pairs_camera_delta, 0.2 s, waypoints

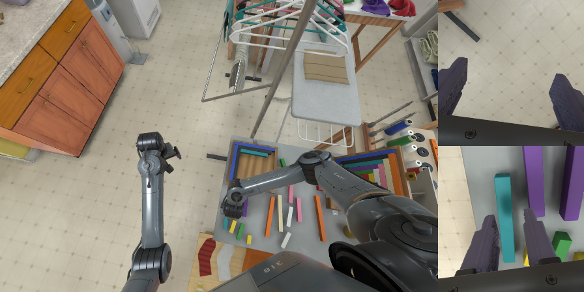R 55 319 853, 0 36 93, 100 4 -2, 30. L -230 65 763, 0 36 93, -91 38 -15, 94. Base. Camera 1864, 0 -36 -93

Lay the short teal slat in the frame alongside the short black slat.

R: position x=-14 y=+27 z=-8 rotation rx=+0.0 ry=+2.8 rz=+7.1 | L: position x=+0 y=+0 z=+0 rotation rx=+0.1 ry=+0.0 rz=+0.0 | base forward=+0 left=+0 turn_left=+0.0
